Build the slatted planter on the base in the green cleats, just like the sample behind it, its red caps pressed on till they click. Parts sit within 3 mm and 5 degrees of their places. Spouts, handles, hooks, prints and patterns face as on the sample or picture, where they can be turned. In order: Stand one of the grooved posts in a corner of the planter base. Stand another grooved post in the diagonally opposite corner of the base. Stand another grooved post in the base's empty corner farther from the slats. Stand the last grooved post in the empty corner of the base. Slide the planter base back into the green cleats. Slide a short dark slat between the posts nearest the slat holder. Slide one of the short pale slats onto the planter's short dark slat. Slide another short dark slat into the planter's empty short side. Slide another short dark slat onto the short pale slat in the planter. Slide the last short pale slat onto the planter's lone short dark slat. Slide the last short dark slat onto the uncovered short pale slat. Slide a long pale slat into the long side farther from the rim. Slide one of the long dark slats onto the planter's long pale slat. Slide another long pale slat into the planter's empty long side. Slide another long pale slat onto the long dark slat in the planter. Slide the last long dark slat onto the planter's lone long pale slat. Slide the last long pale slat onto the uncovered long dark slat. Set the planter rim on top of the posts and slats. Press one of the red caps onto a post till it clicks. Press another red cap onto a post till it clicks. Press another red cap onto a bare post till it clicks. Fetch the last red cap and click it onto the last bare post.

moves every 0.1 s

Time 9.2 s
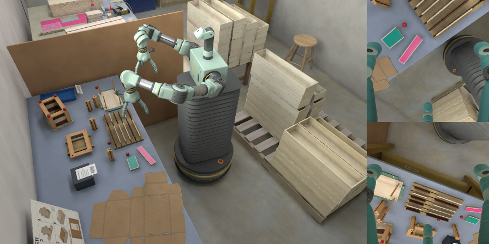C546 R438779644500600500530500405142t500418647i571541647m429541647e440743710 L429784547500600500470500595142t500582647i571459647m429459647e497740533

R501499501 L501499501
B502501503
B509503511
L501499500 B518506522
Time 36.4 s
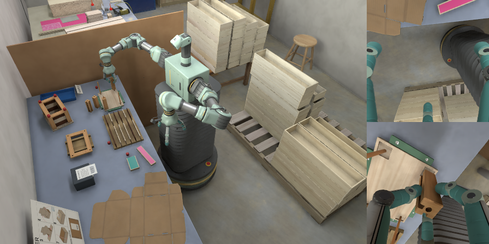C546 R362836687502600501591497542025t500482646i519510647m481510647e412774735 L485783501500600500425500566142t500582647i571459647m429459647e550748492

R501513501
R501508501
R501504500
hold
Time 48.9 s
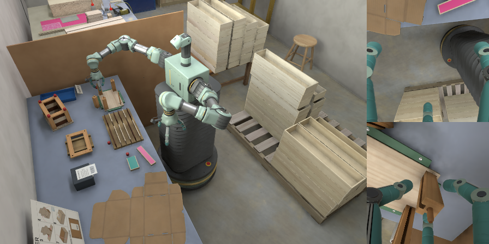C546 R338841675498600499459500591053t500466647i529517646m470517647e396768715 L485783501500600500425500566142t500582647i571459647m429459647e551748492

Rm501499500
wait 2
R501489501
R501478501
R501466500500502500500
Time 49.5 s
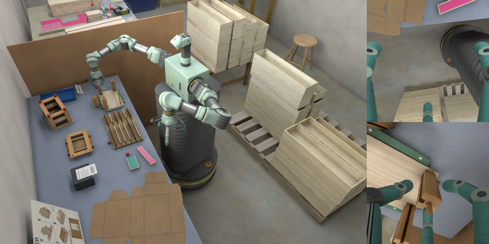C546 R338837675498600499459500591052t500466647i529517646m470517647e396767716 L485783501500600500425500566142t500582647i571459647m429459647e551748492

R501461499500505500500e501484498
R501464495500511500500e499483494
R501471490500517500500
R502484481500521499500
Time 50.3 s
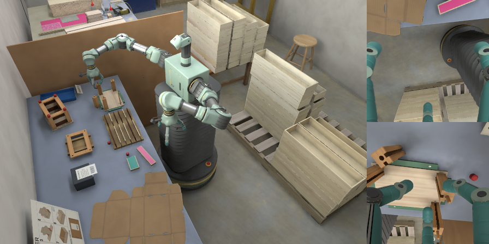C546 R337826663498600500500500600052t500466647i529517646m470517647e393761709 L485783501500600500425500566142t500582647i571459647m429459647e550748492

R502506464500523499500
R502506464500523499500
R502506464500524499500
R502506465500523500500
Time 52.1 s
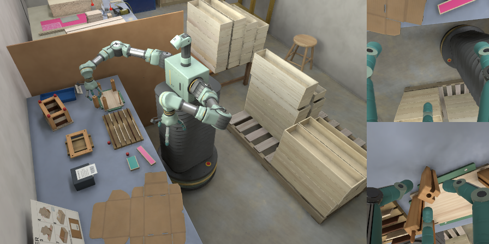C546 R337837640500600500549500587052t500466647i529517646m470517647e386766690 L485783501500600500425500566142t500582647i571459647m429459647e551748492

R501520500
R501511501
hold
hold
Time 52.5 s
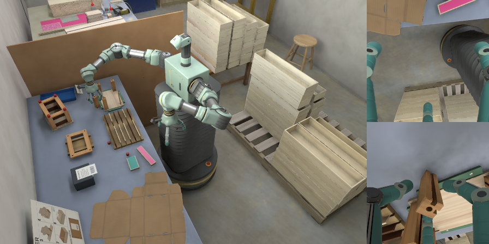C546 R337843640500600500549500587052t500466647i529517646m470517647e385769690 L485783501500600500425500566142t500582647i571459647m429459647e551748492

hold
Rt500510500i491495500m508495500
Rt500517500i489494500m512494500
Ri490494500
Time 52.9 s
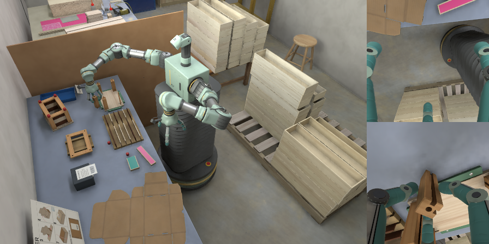C546 R337843640500600500549500587038t500474647i524514647m476514647e385769690 L485783501500600500425500566142t500582647i571459647m429459647e551748492

hold
Rt500504499i496498500m504498499
Rt500505498i494496499m506496498
Rt500507497i492495498m508494497
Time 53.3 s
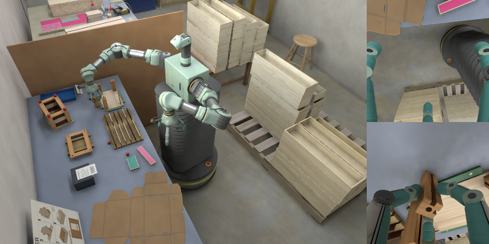C546 R337843640500600500549500587028t500481647i520512648m480512647e385769690 L485783501500600500425500566142t500582647i571459647m429459647e551748492

Rt500508497i490494497m510493496
Rt500509497i489493496m511492496
Rt500510497i488492495m513492495
hold
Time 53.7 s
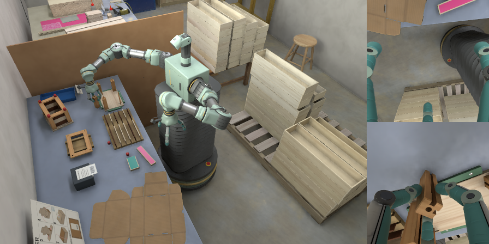C546 R337843640500600500549500587026t500482647i519511648m480511648e385769690 L485783501500600500425500566142t500582647i571459647m429459647e551748492

R501499500
hold
R501497500
R501490501
R501479501500499500500
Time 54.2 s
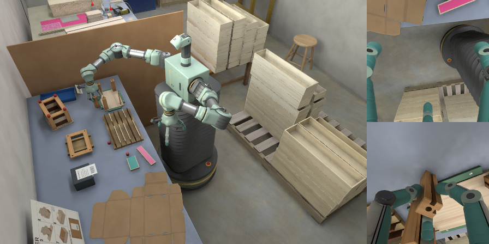C546 R337842640500600500549500587026t500482648i519511648m480511648e385769690 L485783501500600500425500566142t500582647i571459647m429459647e551748492

R501463501500494500500
R502451500500487500500
R505445500500481500500
R509445501501479500500
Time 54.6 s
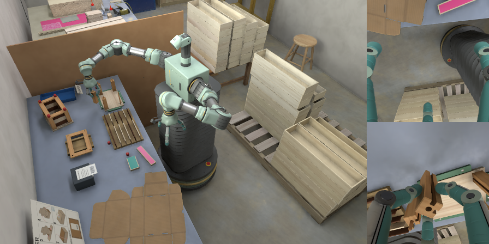C546 R338828640500600500539500592026t500482648i519511648m480511648e386761691 L485783501500600500425500566142t500582647i571459647m429459647e551748492

R516450503501479500500
R523455504501479500500
R536463505500479500500
R548470506500478500500
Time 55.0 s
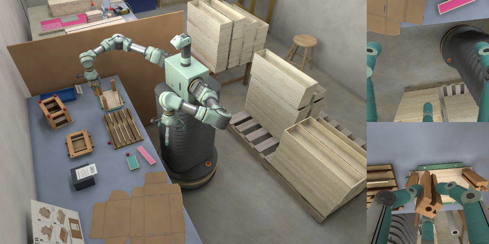C546 R344813641500600501514499599026t500482648i519511648m480511648e389753695 L485783501500600500425500566142t500582647i571459647m429459647e551748492

R557476508500478500500
R561479509500478500500
R562481509501478499500
R561483508501478499500
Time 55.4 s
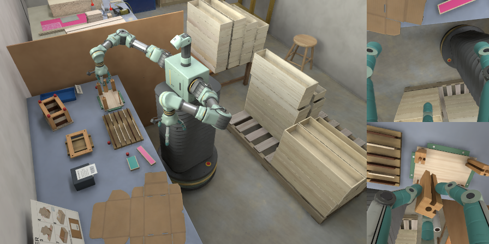C546 R364805643499600501488499599026t500482648i519511648m480511648e395750706 L485783501500600500425500566142t500582647i571459647m429459647e551748492

R555488506501479499500
R546495506500480499500e508497513
R531504504500484499500
R518511503500488499500
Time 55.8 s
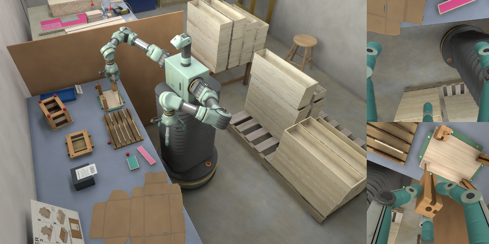C546 R381803644499600501464499593026t500482648i519511648m480511648e398749712 L485783501500600500425500566142t500582647i571459647m429459647e550748492

R508514501500493499500
R503512501
hold
hold
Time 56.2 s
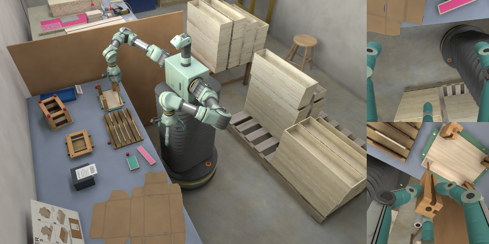C546 R382807644500600501458499591026t500482648i519511648m480511648e398751713 L485783501500600500425500566142t500582647i571459647m429459647e550748492

hold
hold
R500501501
R500503501499500500500
R500505501
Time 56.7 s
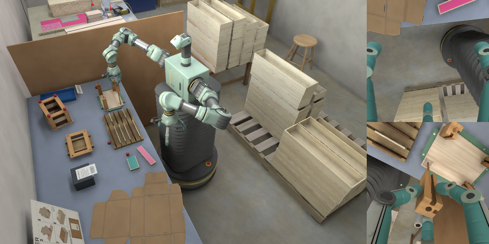C546 R382808645500600501459499591026t500482648i519511648m480511648e398751713 L485783501500600500425500566142t500582647i571459647m429459647e551748492

R501506501
R501506500
R501507500
R501512500
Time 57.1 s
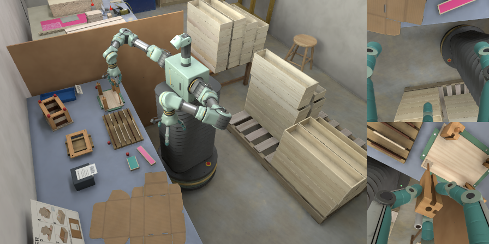C546 R382810645500600500459500591026t500482648i519511648m480511648e398753713 L485783501500600500425500566142t500582647i571459647m429459647e551748492

R501519501
R501529501
R500535501
R501540501
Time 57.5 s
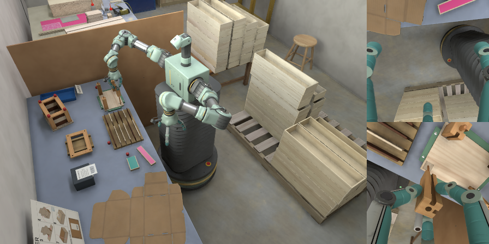C546 R382819645500600501459499591026t500482648i519511648m480511648e397757713 L485783501500600500425500566142t500582647i571459647m429459647e551748492

R501541501
R501540501
R501537500
R501529500
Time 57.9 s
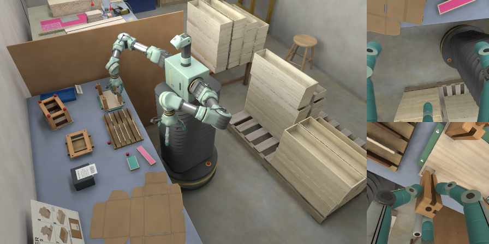C546 R382832645500600501459499591026t500482648i520511648m480511648e395763713 L485783501500600500425500566142t500582647i571459647m429459647e551748492

R501521500
R501513501
R501509501
hold
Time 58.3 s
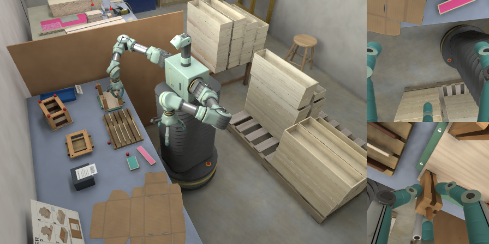C546 R382840645500600500459500591026t500482648i520511648m480511648e395765712 L485783501500600500425500566142t500582647i571459647m429459647e551748492

hold
hold
Rt500489499i506503500m494503500
Rt500488497i510506500m490506500
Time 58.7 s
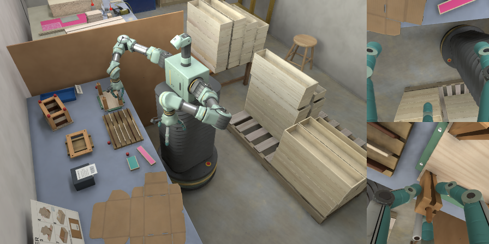C546 R382841645500600500459500591031t500478647i521511648m479511648e395766712 L485783501500600500425500566142t500582647i571459647m429459647e551748492

Rt500490496i511507500m489507500
Rt500488499m493505500
Rt500495501i501501499m500501499
Rt500499502i497499499m503498499
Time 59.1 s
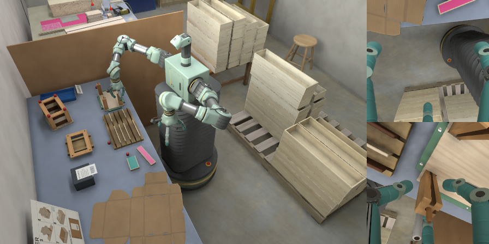C546 R382841645500600500459500591052t500466645i530517648m471517647e395766712 L485783501500600500425500566142t500582647i571459647m429459647e551748492

Rt500503501i496498499
Rt500503501
hold
hold
Rt500501500
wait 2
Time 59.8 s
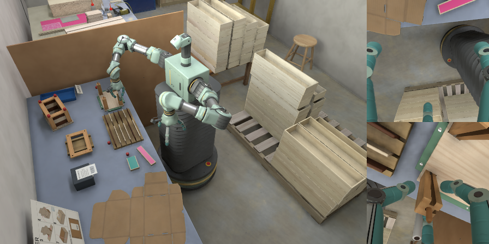C546 R382841645500600500459500591045t500470647i526515647m473515647e395766712 L485783501500600500425500566142t500582647i571459647m429459647e551748492

R501488500t500501500i498499500m502499500
R501477500t500510497i488493496m512493496e501488499
R501464500500503501500t500504500i497498500m503498500
R501460500500506500500t500508497i490494496m510495496
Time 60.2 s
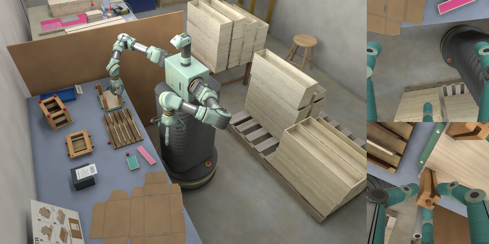C546 R382833645499600500460499592033t500476646i521512646m479512646e395763713 L485783501500600500425500566142t500582647i571459647m429459647e551748492

R500463498500513500500t500515493i480489489m520489489
R499469495500519500500t500519491i475486485m525486485
R497478491500523500500t500511495i481490489m520490489
R496486486500524500500t500504499i488495495m512495495
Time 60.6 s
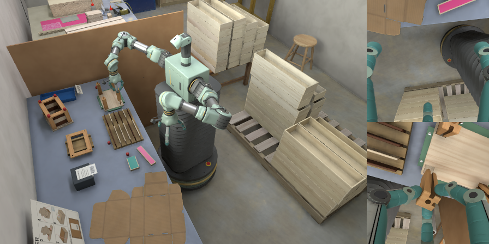C546 R382823643499600500481500598025t500481643i519510644m481510644e396759712 L485783501500600500425500566142t500582647i571459647m429459647e551748492

R494495481500524500500t500498501i495499498m506499498
R492502477500525500500i495499499m506499499
R489510473499525501500i496499499m506498499
R487516470499525501500i496498498
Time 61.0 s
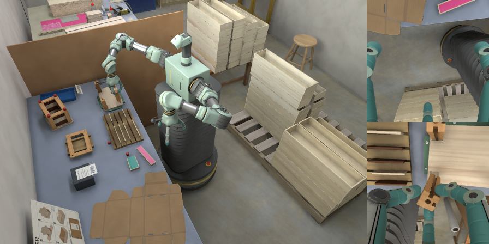C546 R379824636500600501510499600028t500480644i519511645m479513646e392758705 L485783501500600500425500566142t500582647i571459647m429459647e550748492

R487520469499524501500i495497498m508493497
R489519470500524500500t500495502i502502501m499501501
R489518471500524501500t500495503i503503502m498502502e489506468
R489518471499525501500t500496502m499503502
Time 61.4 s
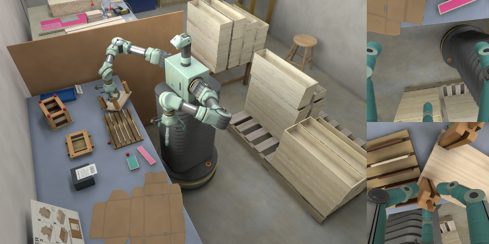C546 R375830625501600501537499593037t500475646i521512647m474514647e387761694 L485783501500600500425500566142t500582647i571459647m429459647e551748492

R488519472499525501500i501502501
R487521471499525501500i499500500m505498500
R487520471500524501500i499500500m506495499
R488520471500524501500m506495499
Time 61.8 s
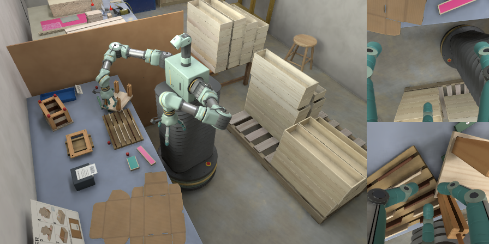C546 R370838615500600501563499578035t500475647i522513647m478514648e384764684 L485783501500600500425500566142t500582647i571459647m429459647e550748492

R490518471500524500500m502498499 L501499501
R491518471499525500500
R491517471499525500500
R490517472499523501500
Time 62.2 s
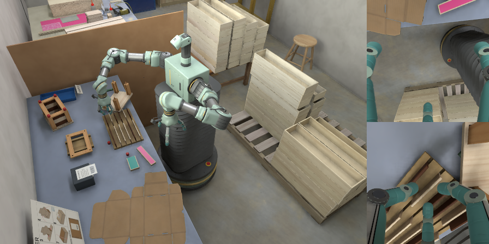C546 R367843606501600500581499559034t500475647i521513647m479512647e382769673 L485783501500600500425500566142t500582647i571459647m429459647e551748492

R491514477500519501500m499500500
R493511483500514501500
R497505491500509500500
hold
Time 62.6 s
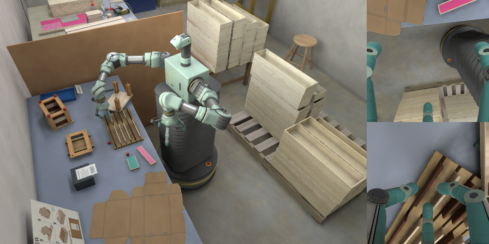C546 R364848599500600501591499542034t500475647i521513647m478512647e382773665 L485783501500600500425500566142t500582647i571459647m429459647e551748492

hold
hold
hold
R500499501
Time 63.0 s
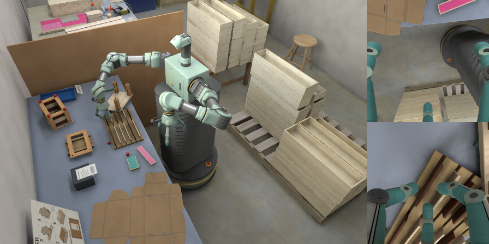C546 R364848599500600500591499541034t500475647i521513647m478512647e382773665 L485783501500600500425500566142t500582647i571459647m429459647e551748492

hold
hold
hold
R501505501
R500510501
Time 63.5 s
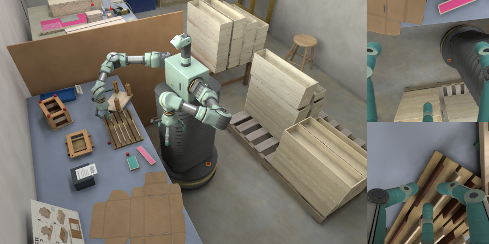C546 R364848599500600500591500541034t500475647i521513647m478512647e382773665 L485783501500600500425500566142t500582647i571459647m429459647e551748492

R500515501
R500514501
R501509501
hold
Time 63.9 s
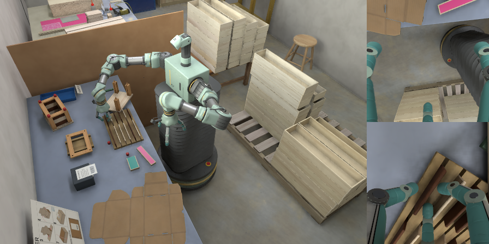C546 R364853599500600501591499541034t500475647i521513647m478512647e382776664 L485783501500600500425500566142t500582647i571459647m429459647e551748492

hold
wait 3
R500499502
hold
R500499502
